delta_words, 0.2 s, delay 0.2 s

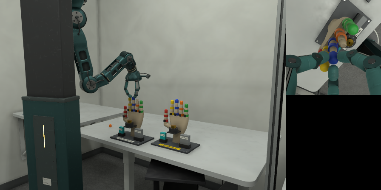R -57 197 1408, 0 100 -1, -54 0 -84, 18, tips 0 -17 151, 14 8 151, -16 9 151. Base. Camera 459, 0 14 99, 100 0 0

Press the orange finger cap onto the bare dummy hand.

R left 4 up 17 away 26 ccw 3 open 10t500494501i505503501m496502501 B500500500
